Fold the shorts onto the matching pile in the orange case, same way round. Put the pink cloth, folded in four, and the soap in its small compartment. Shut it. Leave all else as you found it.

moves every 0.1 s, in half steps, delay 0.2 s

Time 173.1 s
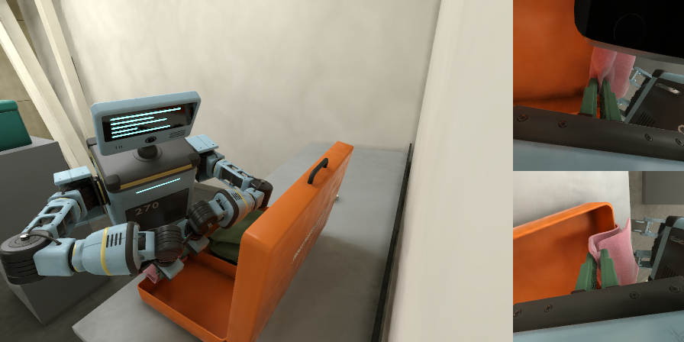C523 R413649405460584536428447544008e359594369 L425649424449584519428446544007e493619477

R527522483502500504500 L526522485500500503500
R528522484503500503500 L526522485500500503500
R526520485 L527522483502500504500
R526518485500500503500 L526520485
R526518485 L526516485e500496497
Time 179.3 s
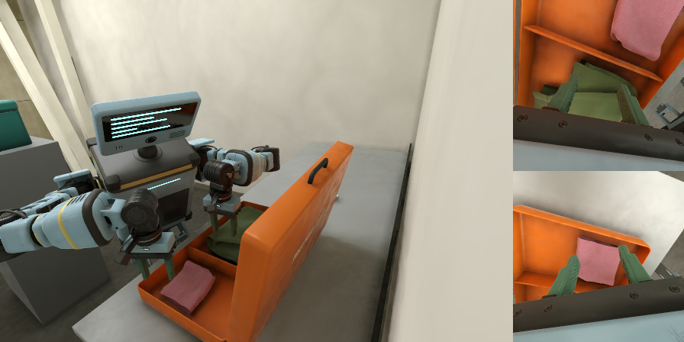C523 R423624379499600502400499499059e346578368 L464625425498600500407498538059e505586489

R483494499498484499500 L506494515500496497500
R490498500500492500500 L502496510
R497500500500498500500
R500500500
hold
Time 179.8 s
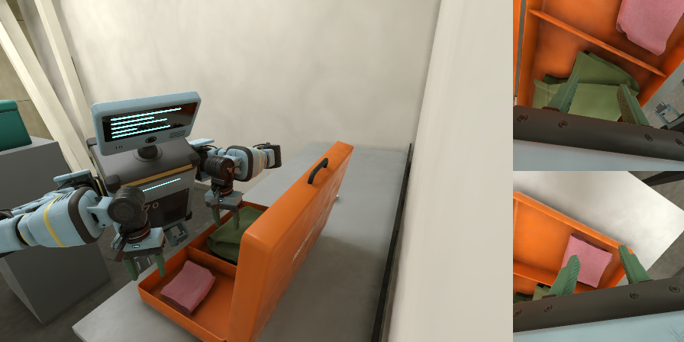C523 R418623379500600500401500485059e342578367 L466623429500600500406500534059e506586492

L502500501
R496500499500498500500 L508500512500498500500
R493500499 L515500523500496500503
R492500501500498500500 L520500532500496500500
R490500500500498500500 L524500538500496500500
R487498500500496500500 L527500540502496501500
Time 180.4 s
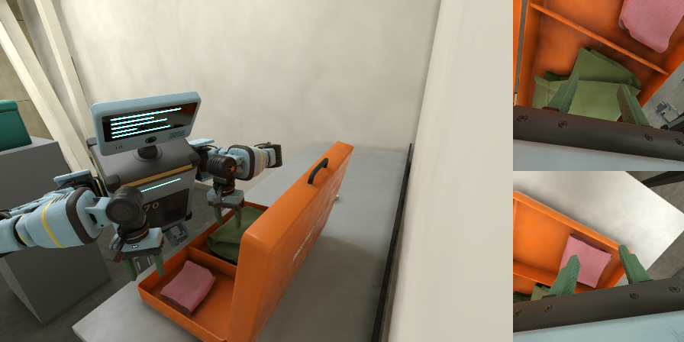C523 R417623379500600500401500484059e341578367 L468623432500600500405500533062e508586497

R487498500500496500500 L530500543502494501500
R486500499500496500500 L533500548500494500500
R483500499500494500500 L535502552500494500503e515498564
R482500500500494500500 L537502556500494500500
R482500500500494500500 L540500559500492500500
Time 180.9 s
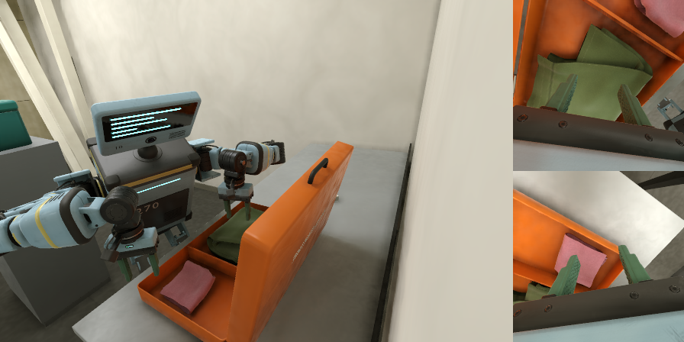C523 R414623379500600500402500481059e338579367 L476623443500600500404500528062e512588508

R482500500502494501500 L546502561500492500500
R480498499502494501500 L547502562500492500500
R478498498500494500500 L549502566502492501500
R477498499500494500500 L552502566502492501503
R477498499500492500500 L553502567501490498500
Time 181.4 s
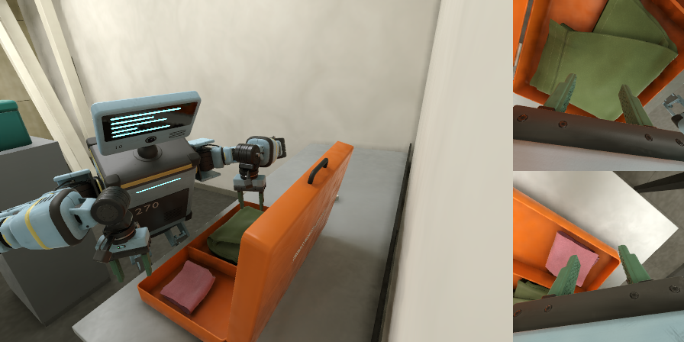C523 R408623379500600500403500474059e331579367 L489624461500600499402500521065e514590533

R477498499500492500500 L556502567501490498500
R476498498500492500500 L559504567500490500500
R476498498500492500500 L561504568500490500503
R476498498500492500500 L563504568501490498500
R474500500502492501500 L565504566501490498500
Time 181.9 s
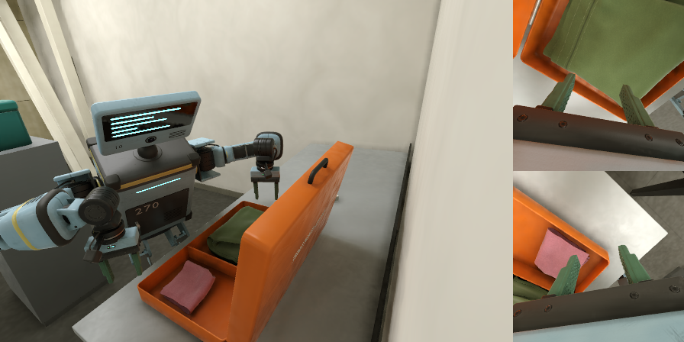C523 R402622378500600500405500467059e325580367 L504625480499600500401500512071e510593555

R473500498502492501500 L569504564500488500500
R474498500500492500500 L572504564500488500503
R473498498500490500500 L570506563500488500500
R471498497500490500500 L573508563501486498500
R471498497500490500500 L574508564501484498500
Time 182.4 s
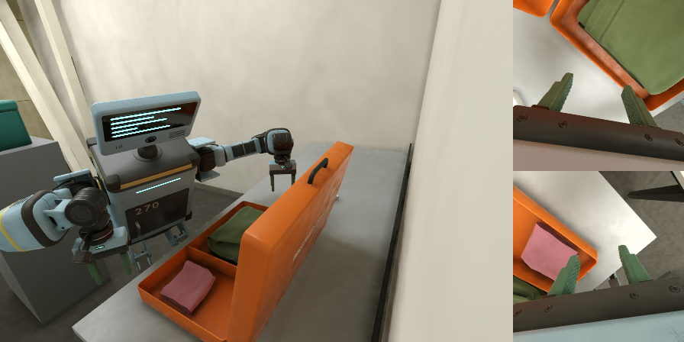C523 R395622378500600500408500460059e318581368 L523626498499600500400499501074e503594570

R471498497499490502500 L574510564501484498504
R471498497499490502500 L576512562501484498500
R471498497500490500500 L576514562501484498500
R472498500500490500500 L573516560500486500500
R473498498500490500500 L569516557500486500503
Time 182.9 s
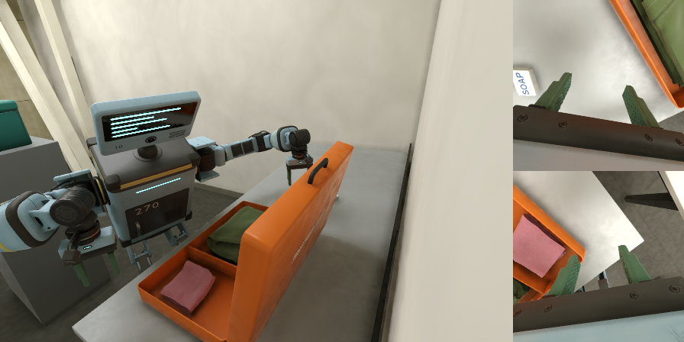C523 R386621377500600500413500451059e310583369 L544629515499600500401499486078e500594575

R474498497502490501500 L568518553500488497500
R476498498502492501500 L565520551500490497500
R479498501500492500500e478500508 L560520547501490498500
R482500500500492500500e478498508 L558520543501492498500
R483500499500494500500 L552522540
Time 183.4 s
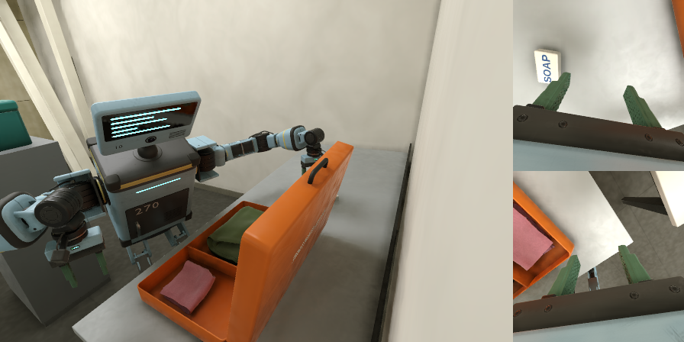C523 R379621377500600500417500443059e303584371 L562634531499600499403499475081e501595573

R487500500500494500500 L547522534501498498500
R489500501500494500500e495502503 L545526530e515498476
R490500500500496500500e488504505 L542532527e516500474
R490500500500496500500e491500505 L536536522e515502476
R492500501500496500500 L532538518
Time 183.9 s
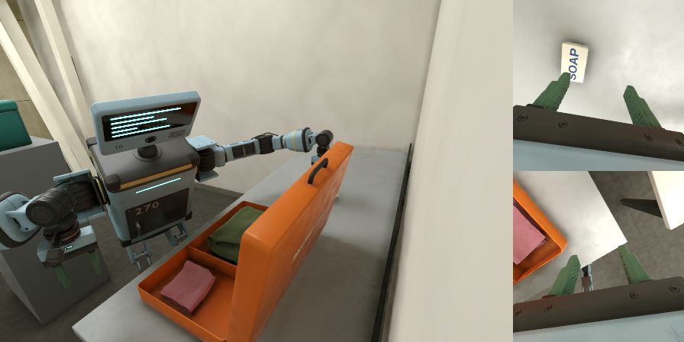C523 R375620377500600500421500438059e300584373 L576640541499600500404499471081e505595566

R494498501500496500500 L530536517
R494500501 L527536514
R496500499500498500500 L522532511
R497500500 L519526508
L511516506
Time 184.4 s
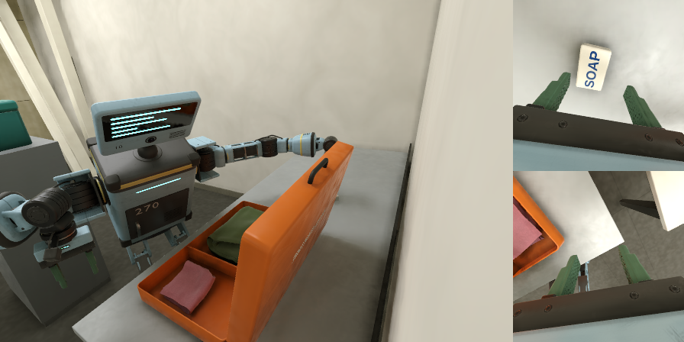C523 R373620377500600500423500436059e298585374 L584650546499600500404499472081e509597558

hold
hold
hold
L501510498
L500522500
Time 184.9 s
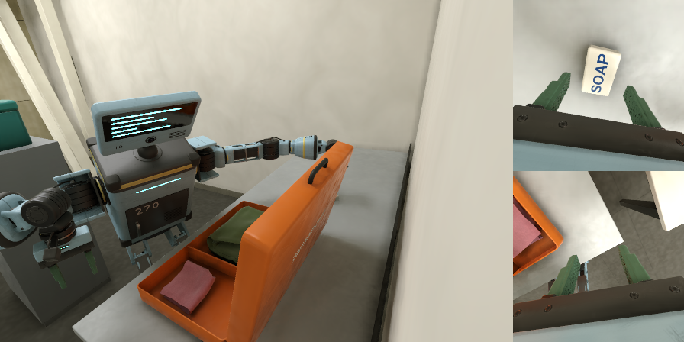C523 R373620377500600500423500436059e298585374 L586653547500600500404500472081e510598556

L498532499
L498536499
L497538497
L498536499
L497530500
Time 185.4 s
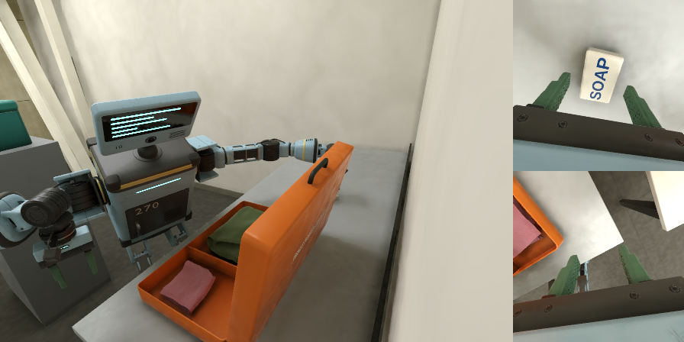C523 R373620377500600500423500436059e298585374 L586660546500600500404500472081e510601556

L498524499
L500514500
hold
hold
hold
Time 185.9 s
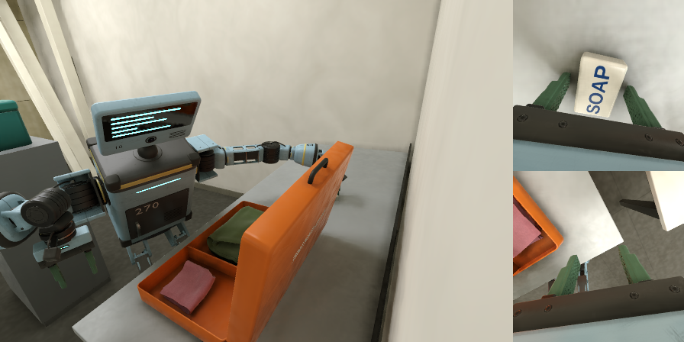C523 R373620377500600500423500436059e298585374 L586667546500600500404500472081e510603555

L499500502500500500495
hold
L500500500500500500495
hold
L500500500500500500495
hold
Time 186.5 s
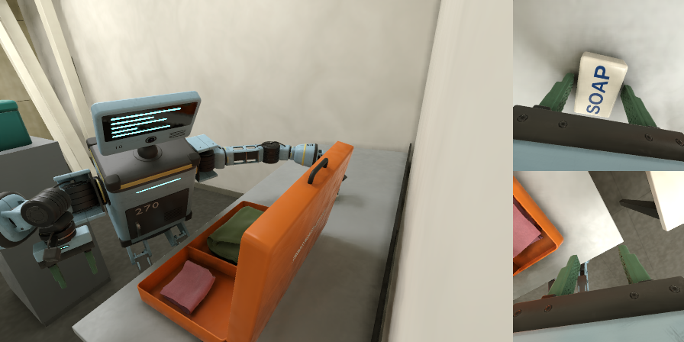C523 R373620377500600500423500436059e298585374 L586667546500600500404500472071e510603555

L500500500500500500495
hold
L500500500500500500495
hold
L500500500500500500495
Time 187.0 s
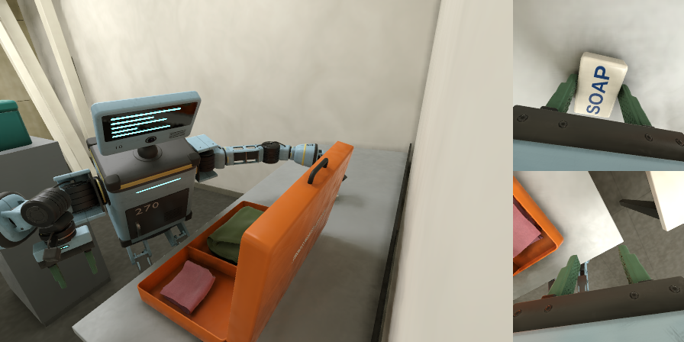C523 R373620377500600500423500436059e298585374 L586667546500600500404500472056e510603555

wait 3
L500500500500500500495
hold
hold
L498486499
L497472500
L496464499
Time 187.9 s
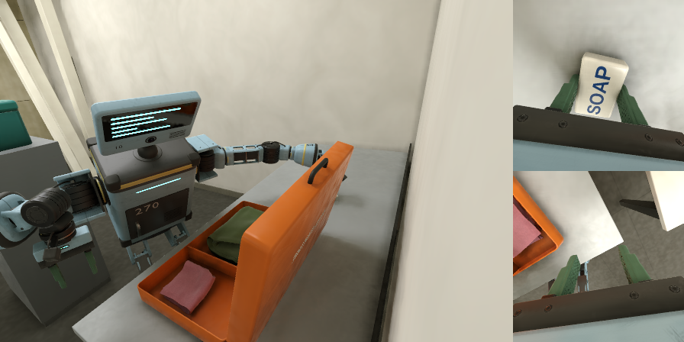C523 R373620377500600500423500436059e298585374 L585666546500600500404500472055e510602556

L494462498
L493460496
L489460494
L485460493
L484458492500502500500
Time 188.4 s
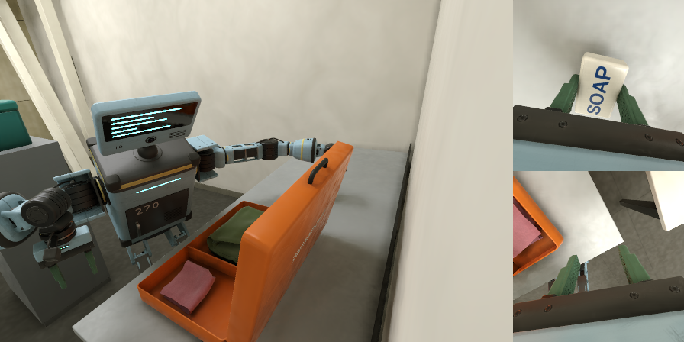C523 R373620377500600500423500436059e298585374 L583655545500600500404500472055e508599560

L476458488
L470458483500502500500
L462456479500504500500
L456454474499506502500
L450458469499506502500
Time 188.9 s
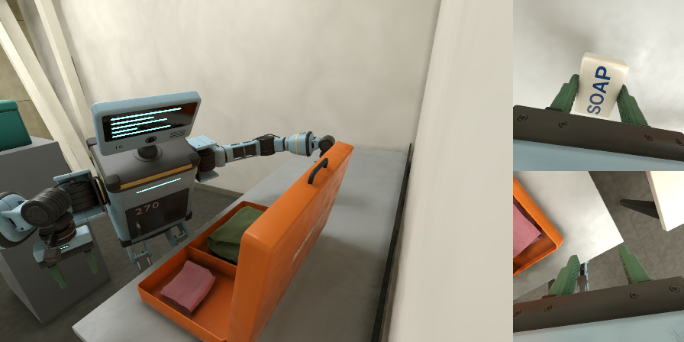C523 R373620377500600500423500436059e298585374 L576644542501600500403501474055e504596568

L446460465499508502500
L444466461499508502500
L443472459499508502500
L444480454500508503500
L447486451499506502500
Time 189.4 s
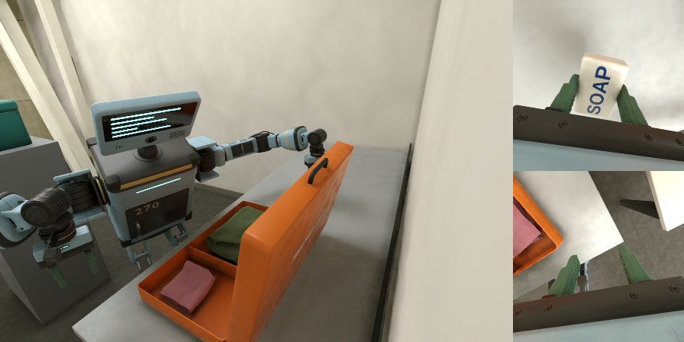C523 R373620377500600500423500436059e298585374 L561634532501600500402501481055e500595576

L448490450499506502500
L445490447500508500500
L443490443500508500500
L443492440499506502500
L443492437500506503500
